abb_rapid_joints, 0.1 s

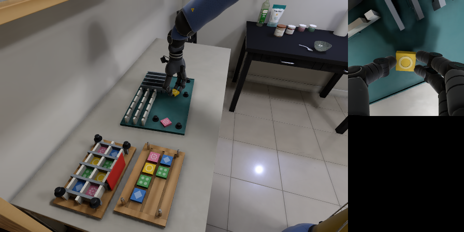R joints 23 124 -102 82 -17 38 -102, -32 -1089 52, 1 0 -100, -100 9 -1, 34, tips 0 -29 176, 15 27 177, -15 27 178. Torso joints 623. Base. Camera 598 -643 623, -58 -41 -70, -60 80 3
MoveAbsJ [23.2,124.5,-101.7,82.4,-16.5,38.4,-102.2], vmax, fine, tool0;
g_MoveTo 33.8;
Set_thumb [0.0,-29.2,175.9];
Set_index [15.2,27.1,177.4];
Set_middle [-15.2,27.0,177.7];
Set_torso [623.1];
Set_base [0.0,0.0,0.0];

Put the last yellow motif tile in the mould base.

MoveAbsJ [23.4,126.4,-96.4,87.4,-21.8,35.1,-95.4], vmax, fine, tool0;
g_MoveTo 19.2;
Set_thumb [0.0,-21.5,173.5];
Set_index [15.2,21.1,175.9];
Set_middle [-15.2,20.0,176.1];
Set_torso [621.6];
Set_base [0.0,-0.1,0.0];
